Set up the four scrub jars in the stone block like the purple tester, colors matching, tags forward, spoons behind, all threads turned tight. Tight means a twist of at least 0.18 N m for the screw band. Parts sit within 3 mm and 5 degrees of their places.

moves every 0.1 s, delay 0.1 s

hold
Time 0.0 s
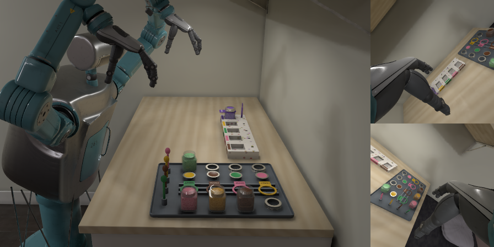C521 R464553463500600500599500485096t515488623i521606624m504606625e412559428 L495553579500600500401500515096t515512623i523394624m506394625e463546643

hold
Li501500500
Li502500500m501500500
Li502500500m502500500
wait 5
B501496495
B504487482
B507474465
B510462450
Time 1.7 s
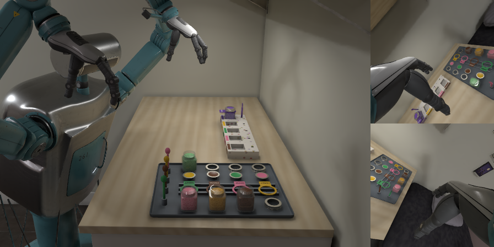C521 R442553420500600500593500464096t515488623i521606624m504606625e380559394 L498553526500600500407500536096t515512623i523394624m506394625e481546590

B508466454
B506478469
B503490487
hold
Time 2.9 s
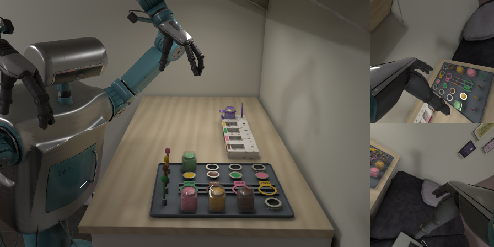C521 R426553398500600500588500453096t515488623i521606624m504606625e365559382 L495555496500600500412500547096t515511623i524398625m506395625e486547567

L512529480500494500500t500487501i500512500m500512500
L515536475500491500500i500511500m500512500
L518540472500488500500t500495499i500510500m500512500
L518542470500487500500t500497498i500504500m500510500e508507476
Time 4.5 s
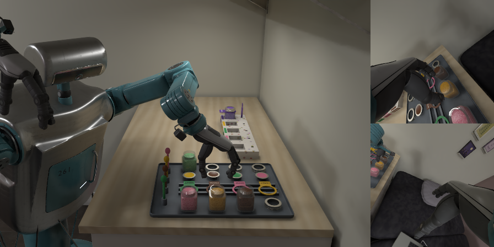C521 R426553398500600500588500453096t515488623i521606624m504606625e365559382 L520617455500600500401500490054t515487624i524419625m506419625e495569526

L501506499
L500503501
L500501501
hold
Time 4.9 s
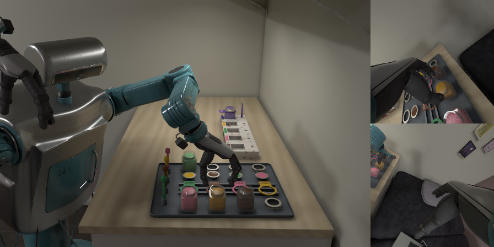C521 R426553398500600500588500453096t515488623i521606624m504606625e365559382 L521620455500600500401500490054t515487625i524419625m506419625e495570526

hold
L499504501
L498510501
L499514501500499500500
L500514500t500497500i500503500m500503500
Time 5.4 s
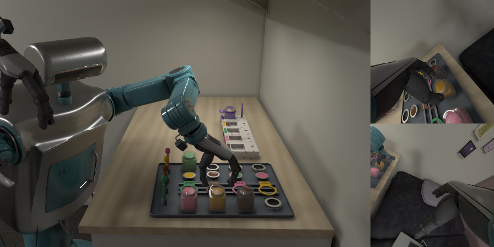C521 R426553398500600500588500453096t515488623i521606624m504606625e365559382 L520623455500600500401500490054t515487625i524419625m506419625e496571526

L500510500t500491500i500509500m500508500
L500507500t500488500i500512500m500512500
Lt500498500i500501500m500501500
Lt500493499i499502500m500503500
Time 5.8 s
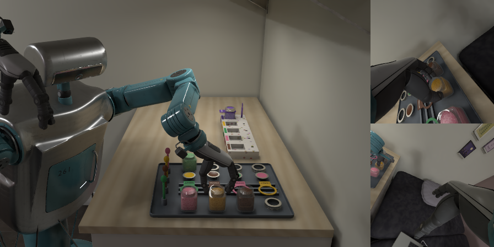C521 R426553398500600500588500453096t515488623i521606624m504606625e365559382 L521627455500600500401500489037t515479625i524428625m506428625e496573526

Lt501488497i499504499m500504498
Lt501484497i499508499m500508498
hold
Lt501486497i499508498m500508498
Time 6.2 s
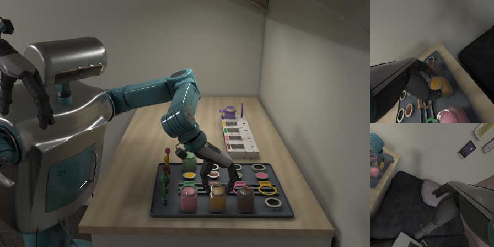C521 R426553398500600500588500453096t515488623i521606624m504606625e365559382 L521627455500600500401500489034t515477624i524428625m506428625e496573526

hold
hold
L500493500e498494500
L500486502e498491504
L502481511e500488511
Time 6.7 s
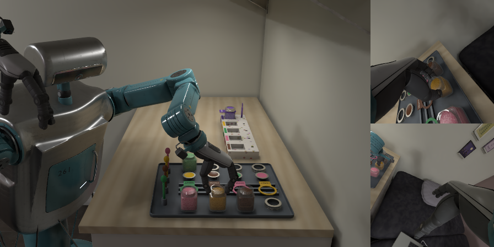C521 R426553398500600500588500453096t515488623i521606624m504606625e365559382 L521625455500600500401500489034t515477624i524428625m506428625e496571526

L504481522
L507485536
L510489547500501500500
L511492554e509495555
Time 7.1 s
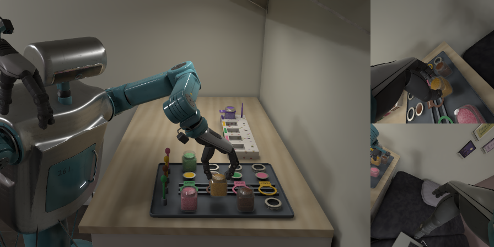C521 R426553398500600500588500453096t515488623i521606624m504606625e365559382 L523618466500600500401500489034t515477624i524428625m506428625e499568540

L511494556e504497556
L511496556e502503556
L511497557e498505556
L511497557e494507555
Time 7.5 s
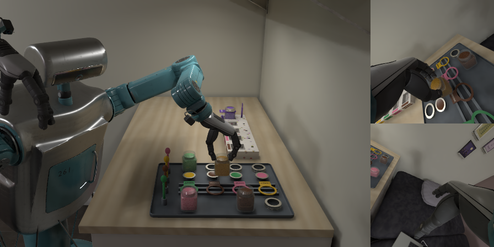C521 R426553398500600500588500453096t515488623i521606624m504606625e365559382 L527616490500600500400500490034t515477624i524428625m506428625e500568564

L511498556500501500500e490510555
L512499555e487513552
L512498556e483514550
L511497557
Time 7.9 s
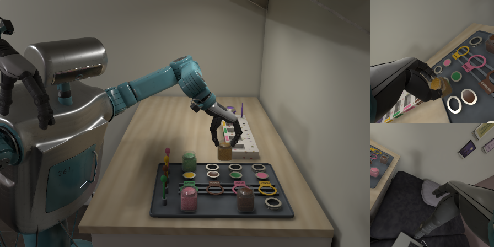C521 R426553398500600500588500453096t515488623i521606624m504606625e365559382 L532616514500600499400500491034t515477624i524428625m506428625e494573587

L511497556
L512497556501501500500
L511497556
L511498556
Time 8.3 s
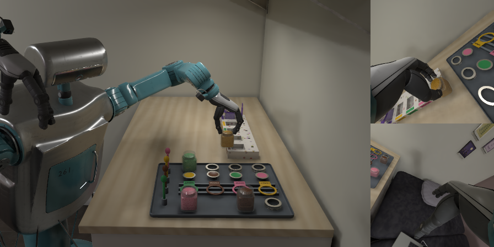C521 R426553398500600500588500453096t515488623i521606624m504606625e365559382 L536614538500600499400500492034t515477624i524428625m506428625e484583605

L511498556
L512498556
L512498556
L511498556500501500500
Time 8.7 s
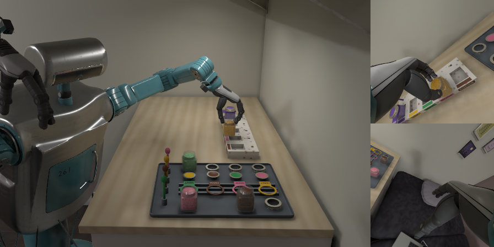C521 R426553398500600500588500453096t515488623i521606624m504606625e365559382 L541614562500600499400500492034t515477624i524428625m506428625e473592616

L511498556
L511499556
L511500554501500500500
L509503548
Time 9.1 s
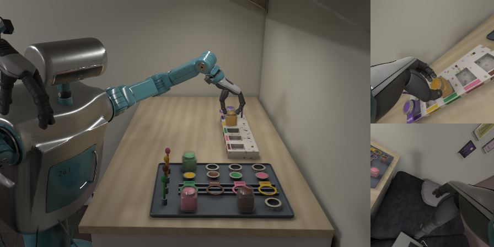C521 R426553398500600500588500453096t515488623i521606624m504606625e365559382 L545613586500600499400500493034t515477624i524428625m506428625e465598620

L508505539t500485497i500507499
L505507526
L503509514
L501508505
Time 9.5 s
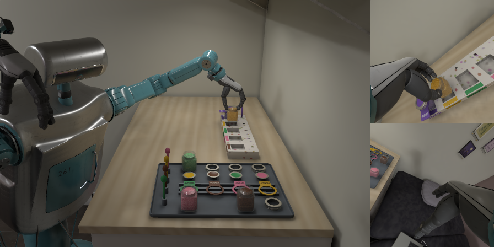C521 R426553398500600500588500453096t515488623i521606624m504606625e365559382 L548616600500600499400500493034t515477624i524428625m506428625e462599622

L500506501
hold
hold
hold
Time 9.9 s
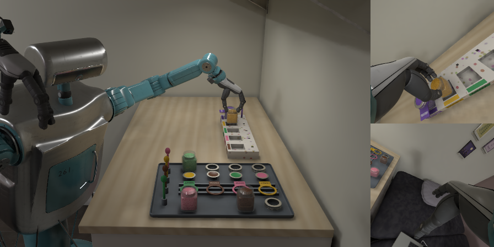C521 R426553398500600500588500453096t515488623i521606624m504606625e365559382 L548618601500600500400500493034t515477624i524428625m506428625e462600622

L499504500
L499508500
L499511500e497506500
L500512499
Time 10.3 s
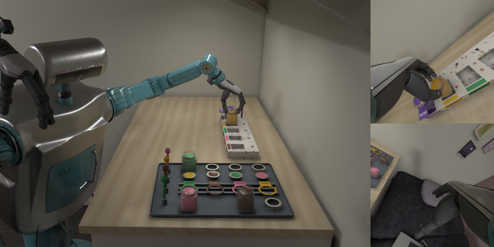C521 R426553398500600500588500453096t515488623i521606624m504606625e365559382 L548620601500600500400500493034t515477624i525428625m506428625e461601622

L500511500
L500508501
L500502500
hold
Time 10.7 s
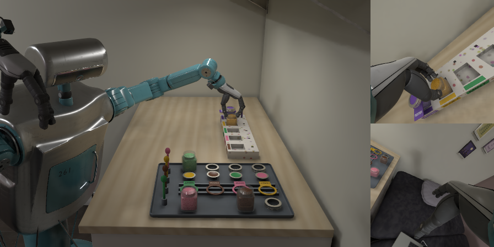C521 R426553398500600500588500453096t515488623i521606624m504606625e365559382 L548624601500600500400500493034t515477624i525428625m506428625e460602623

Lt502485496i498507499
hold
L500500500t501489498i499505499m500506499
Lt500496500i500502500m500502500
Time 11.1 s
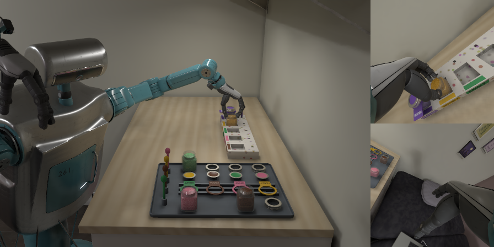C521 R426553398500600500588500453096t515488623i521606624m504606625e365559382 L548624601500600500400500493034t515477624i524428625m506428625e460602623

Lt499501500i501500500m500499500
Lt500501500i501499500
Lt500502500i500498500m500498500
Lt500502500i500497500m500498500
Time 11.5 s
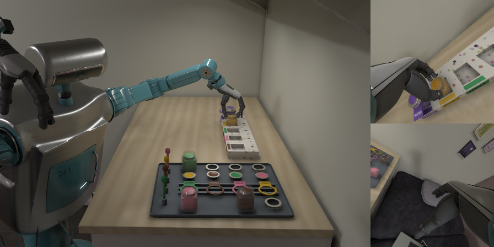C521 R426553398500600500588500453096t515488623i521606624m504606625e365559382 L548624601500600500400500493038t515479625i525427625m506427625e460602623

Lt500506500i500494500m500494500
Lt500507500i500494500m500494500
hold
Li499498500
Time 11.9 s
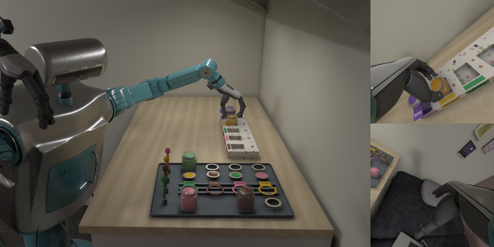C521 R426553398500600500588500453096t515488623i521606624m504606625e365559382 L548624601500600500400500493049t515485625i525421626m506421625e460602623

hold
hold
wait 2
L500493500t500501500i500499500m500499500
L499486499
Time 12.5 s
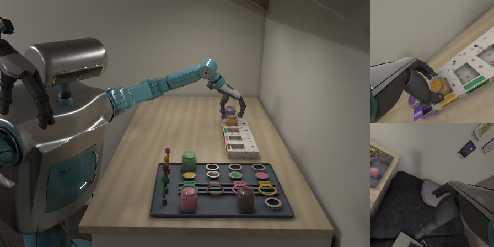C521 R426553398500600500588500453096t515488623i521606624m504606625e365559382 L548624601500600500400500493052t515487625i524420626m506420625e460602623

L497482494500501500500
L493483487500503500500
L488486477500508500500
L483489468500512500500
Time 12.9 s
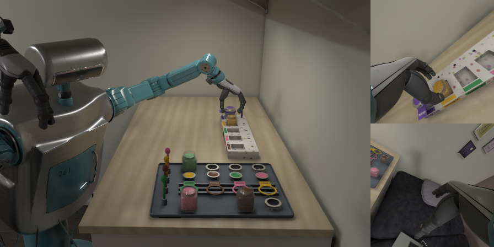C521 R426553398500600500588500453096t515488623i521606624m504606625e365559382 L546617597500600500400500496054t515487625i524419625m506419625e461601622

L481493464500516500500
L480497463500518500500
L481498463500518500500
L481499463500519501500
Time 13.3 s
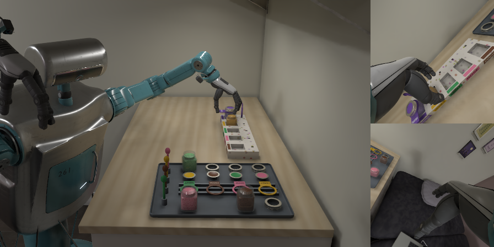C521 R426553398500600500588500453096t515488623i521606624m504606625e365559382 L538614582501600500402501520054t515487625i524419625m506419625e461600622

L481500463499519501500
L481500463499519500500
L480500463500519500500
L480500463500519500500
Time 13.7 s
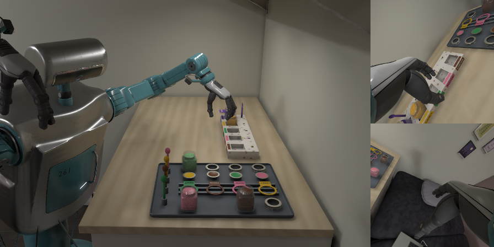C521 R426553398500600500588500453096t515488623i521606624m504606625e365559382 L530614566501600500411501546054t515487625i524419625m506419625e462599622

L481501463500519501500
L481501464499519501500
L481500464499518500500
L481500463500518500500
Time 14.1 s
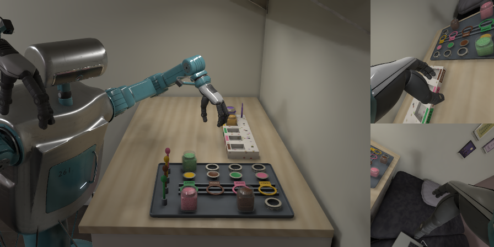C521 R426553398500600500588500453096t515488623i521606624m504606625e365559382 L522615550500600500427500569054t515487625i524419625m506419625e466596620

L481500463500519500500
L481501463499519500500
L481501463499519500500
L481501463500519500500e519486486
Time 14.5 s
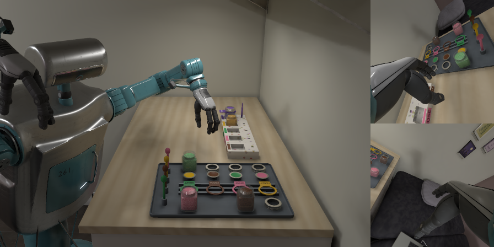C521 R426553398500600500588500453096t515488623i521606624m504606625e365559382 L514615535501600500449500586054t515487625i524419625m506419625e474592615

Re498499500 L480502463500519501500e518483484
L480503463500518501500
L482505465500514500500
L484506468499510500500
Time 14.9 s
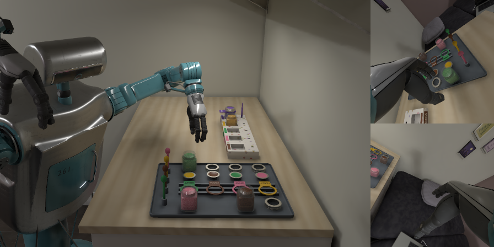C521 R426553398500600500588500453096t515488623i521606624m504606625e365559382 L506616519500600501473499596054t515487625i524419625m506419625e482586607

L488507478499506500500
L493509487
L497509494
L499506498
